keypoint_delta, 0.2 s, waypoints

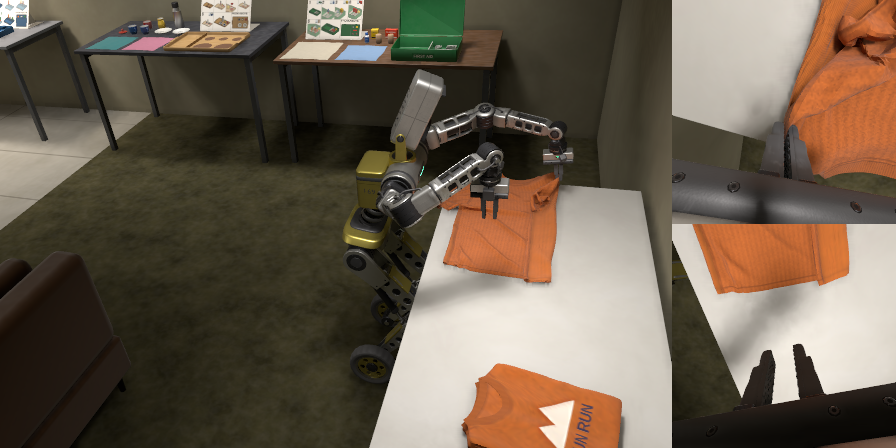R 386 1060 1518, 5 100 -1, 95 -5 -30, 22. L 793 1283 2064, 14 99 -4, -94 15 30, 3. Base. Camera 2133, -5 57 82, 100 9 0

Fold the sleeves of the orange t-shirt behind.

R498501501504500498504498498 L475498511497500502505499499 B500500500
